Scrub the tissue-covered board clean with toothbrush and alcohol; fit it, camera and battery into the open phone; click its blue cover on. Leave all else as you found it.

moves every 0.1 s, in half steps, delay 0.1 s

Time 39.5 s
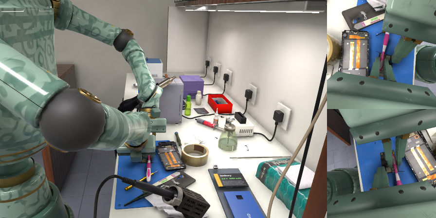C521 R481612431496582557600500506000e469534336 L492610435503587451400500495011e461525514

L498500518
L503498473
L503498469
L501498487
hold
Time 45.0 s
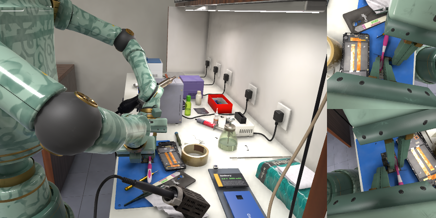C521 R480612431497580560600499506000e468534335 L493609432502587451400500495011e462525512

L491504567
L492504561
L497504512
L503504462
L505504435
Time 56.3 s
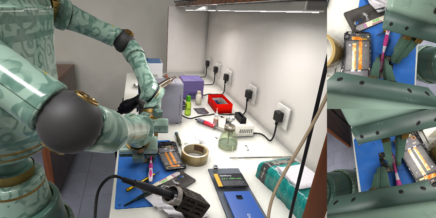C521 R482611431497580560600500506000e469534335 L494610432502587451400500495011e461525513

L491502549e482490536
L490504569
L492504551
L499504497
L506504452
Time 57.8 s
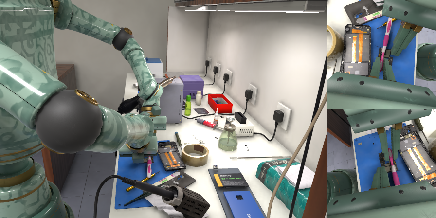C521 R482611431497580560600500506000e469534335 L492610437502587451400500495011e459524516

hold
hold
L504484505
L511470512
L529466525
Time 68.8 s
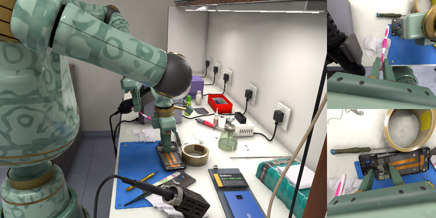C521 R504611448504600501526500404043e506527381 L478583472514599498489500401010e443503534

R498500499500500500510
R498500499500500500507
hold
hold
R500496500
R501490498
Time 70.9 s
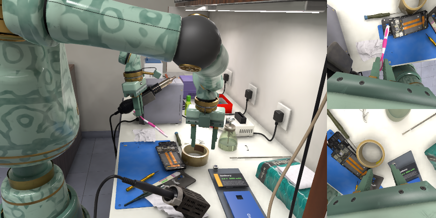C521 R533596425500600501598500478050e515508363 L480586467514599494474498403010e446506532

R537532471498466499500 L515528446487576494500
R517522487500484500500 L515528446486578492500
L515528446486578492500
L513528445485578493500
L512530446485578493500
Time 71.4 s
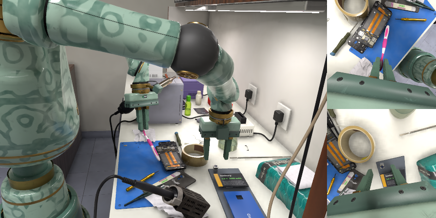C521 R542602419499600500600501508050e514511363 L486594451507596472413492452010e449515526

L511530448486578492500
L511530448486578492500
L511530453488576493500
L509530456488570493500
L508528465492550495500
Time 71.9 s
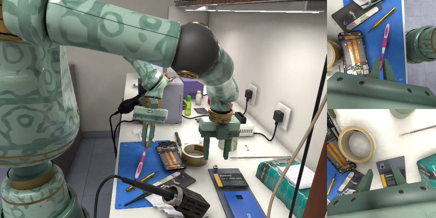C521 R542602419499600500600500507050e514511363 L489602439490592462401496515010e456524513

L506524475495528497500
L503522488
L500520496
L500512500
hold
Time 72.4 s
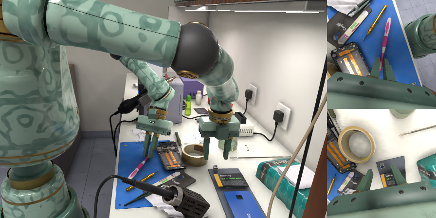C521 R542602419500600500600500507050e514511363 L491609433483590461408499540010e457531504

hold
R502514497500498500479 L498506499500500500520
R503528495 L498502499
R501530494 L500480500
R501520498 L501456503
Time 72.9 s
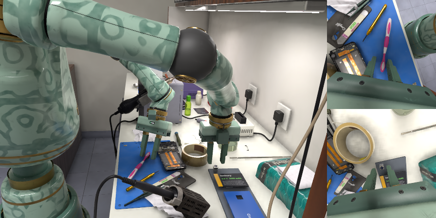C521 R543607418499600500600501508029e514513363 L491609433483590461408499540030e457531504

R498516499 L499448502
R500514500 L500452500
R500508500 L500470500
L498488499
hold
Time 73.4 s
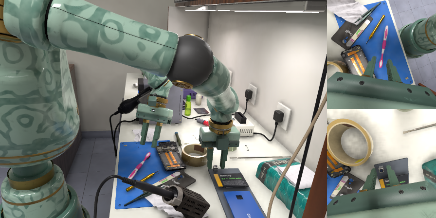C521 R543610418499600500600501508029e513516365 L491599433483591461408500540030e459525508

hold
R500498500501500498478 L495490516503492499500
L490480534509478501500
L485470554517456503500e490450550
L482462567523436505500
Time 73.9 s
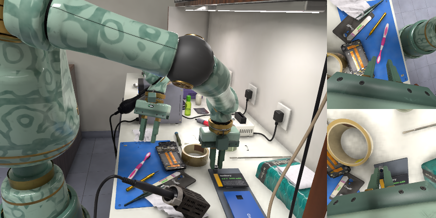C521 R543610418500600501600500508012e513516364 L489596438487592463404497528030e458522512

R498490499 L479458572526426507500
R497478501 L478458573526424507500
R490464505500498500504 L477456575527424505500
R480452513500496500500 L477456575529424506500
R460444529499494502500 L477458575528424508500
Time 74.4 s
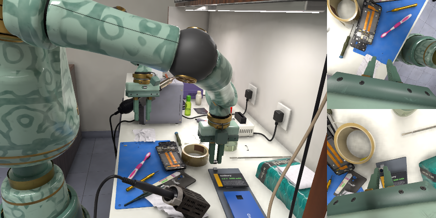C521 R542606419500600501600500509012e514513363 L484586456500598480406493466030e453504525

R441446546499492502500 L476460572526428507500
R425460559499490502500 L479464560520446506500
R418480564500488500500 L483474546512468503500
R415498567500488500500 L490486524505486503500
R417514568500490500500
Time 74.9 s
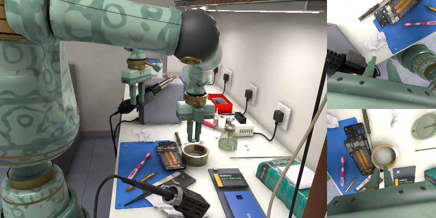C521 R526594431500600500599500517012e515506368 L478576472501600499439500421030e448490531

R422530564500490500500
R429542557500490500500
R445546543500492500500
R464542527
R483526513
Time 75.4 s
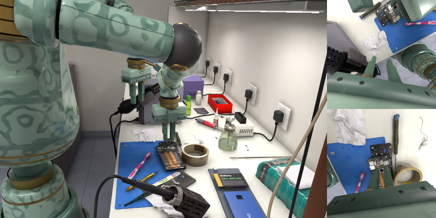C521 R506603447500600499597500526012e510513384 L477575473500600500440500420030e448489531

hold
hold
hold
R500512500
R498524499500498500500
R498524499
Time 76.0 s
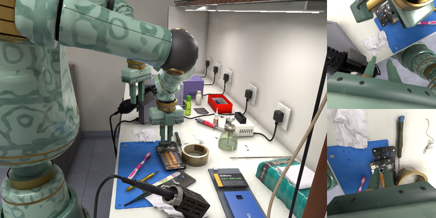C521 R504607449500600500597500526012e508516386 L477575473500600500440500420030e448489531

R500516500
hold
hold
hold
R498500499500500500511
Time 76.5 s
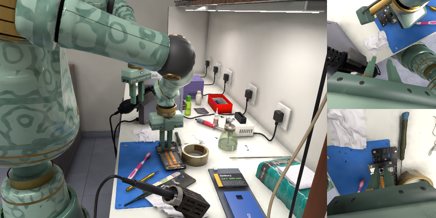C521 R504611449500600500596500527012e507519387 L477575473500600500440500420030e448489531

hold
hold
hold
R500494500
R500484500
R507470493500502500500
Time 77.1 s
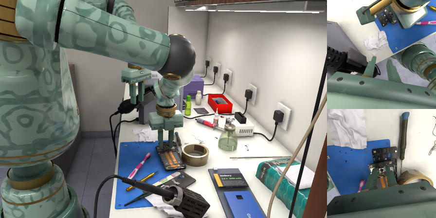C521 R503610449500600500596500527023e507518386 L477576473500600500440500420030e448489531

R518454483
R538444462500504500500
R563446438500508500500
R581454419500510500500
R589468410500512500500
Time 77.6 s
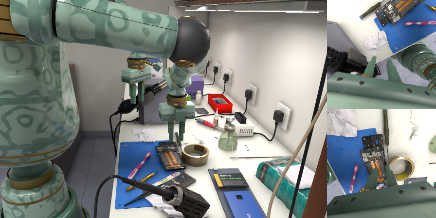C521 R515598439500600500597500523023e513509377 L477575473500600500440500420030e448489531

R593482407500512500500
R595494408499510502500
R593508407499510502500
R589522410500512500500
R577534423501510498500
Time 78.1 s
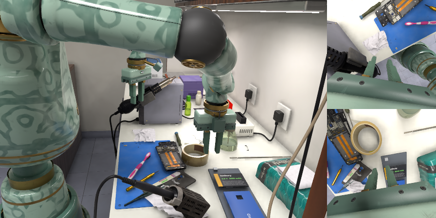C521 R538595416499600500599501513023e515505357 L477575473500600500440500420030e448489531

R556542445499506497500
R531536470
R512518489
hold
R499500502500500500500
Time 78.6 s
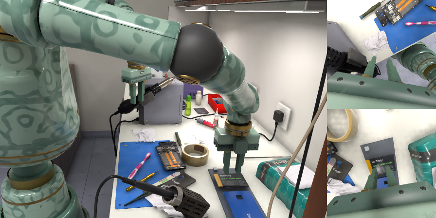C521 R551604403500600500600500508023e514511354 L477575473500600500440500420030e448489531

hold
hold
R497504501500500500540
R497508501500500500540
R500512500500500500540
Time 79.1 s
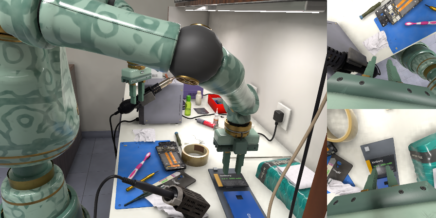C521 R551605404500600500600500508041e514512354 L477575473500600500440500420030e448489531

R500512500500500500540
R500512500500500500535
R500514500
R500516500
R497518501
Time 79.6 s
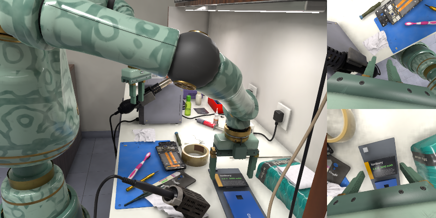C521 R551609404499600500600501508100e514514356 L477575473500600500440500420030e448489531

R499512502
R500504500
hold
R498498499
R498498499501500498479
hold
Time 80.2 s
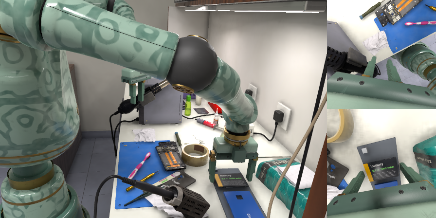C521 R551611404500600500600500508100e513516357 L477575473500600500440500420030e448489531

R500498500500500500500
hold
hold
R498490499
R497478501500502500500
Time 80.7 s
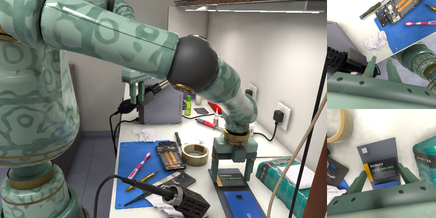C521 R551611404500600500600500508086e513516356 L477576473500600500440500420030e448489531

R486464508500510500500
R469452516500522500500
R441448529499546502500
R419448543501568503500
R404458551502578501500
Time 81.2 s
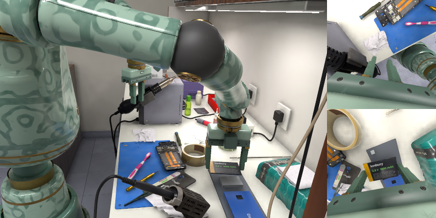C521 R544601408500600500599500489086e514509352 L477575473500600500440500420030e448489531

R398470554500580500500
R396486557501580503500
R396504557501580503500
R402528554502582501500
R414550547500576500500
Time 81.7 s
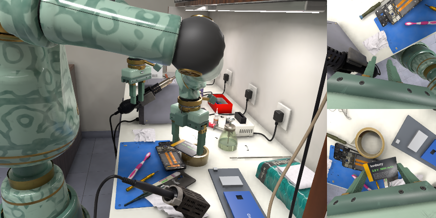C521 R517594422500600500566500425086e515509356 L477576473500600500440500420030e448489531

R438558535500556500500
R464552520500534500500
R484530507502516501500
R494510501
R500500500501500498500
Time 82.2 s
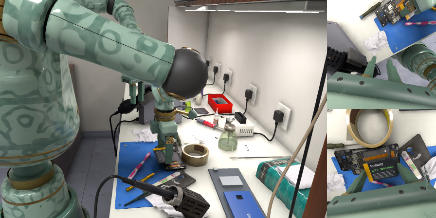C521 R503607430499600499527499404086e511522364 L477576473500600500440500420030e448489531

hold
hold
R517502503500500496500
R533508507503500492500
R532510506503500492500
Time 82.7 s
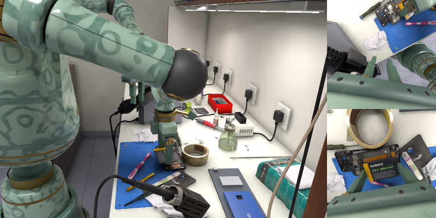C521 R504607430501600500526500404086e511523365 L477575473500600500440500420030e448489531

R520510503501500494500
R508510503
R502508501
R498504499
R496500500
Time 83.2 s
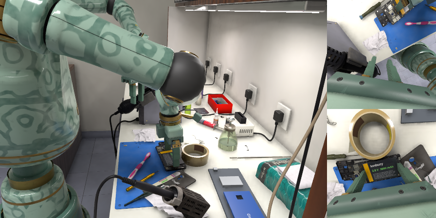C521 R509610431506600501526500404086e510524366 L477575473500600500440500420030e448489531

R496500500501500503500
R497500501499500506500
hold
hold
hold
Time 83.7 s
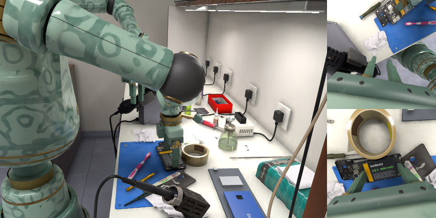C521 R508611431503600501526500404086e510524366 L477575473500600500440500420030e448489531

R498500499500500500510
R498500499500500500504
hold
hold
hold
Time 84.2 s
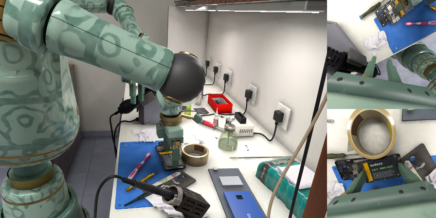C521 R508611431503600501526500404090e510524366 L477575473500600500440500420030e448489531

hold
R500496500
R501490498
R501490498
R498494499
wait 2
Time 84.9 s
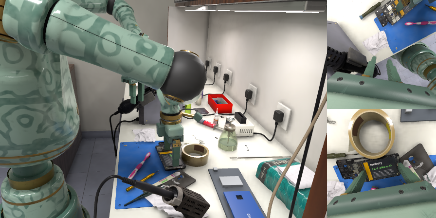C521 R508609431503600501526500404090e510523365 L477575473500600500440500420030e448489531

hold
R501500503500498500460
R501500503500500500460
R501500503500500500460
R501502503
R499510502
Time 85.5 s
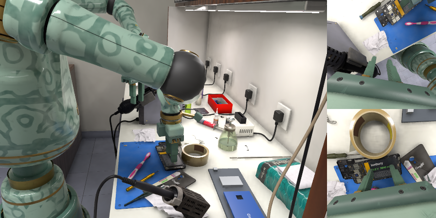C521 R509610432503600501527500404046e510523366 L477575473500600500440500420030e448489531

R500516500
R500512500
hold
hold
R499496497
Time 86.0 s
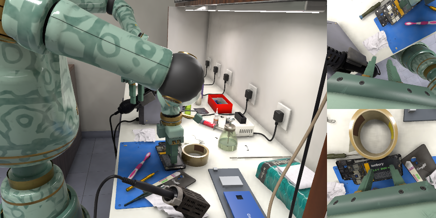C521 R509611432502600501527500404045e510524366 L477575473500600500440500420030e448489531

R500480496
R510458487500490500500
R523444474500478500500
R547442447499454502500
R569448423497432501500
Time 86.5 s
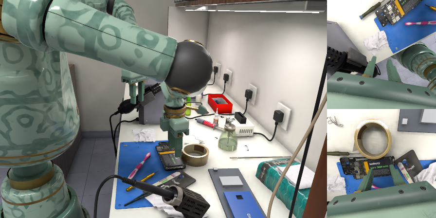C521 R511603429503600501535500406046e512519362 L477575473500600500440500420030e448489531

R582462410497422501500
R587476403497420501500
R589490403497420501500
R589502403497420501500
R588518404497420501500
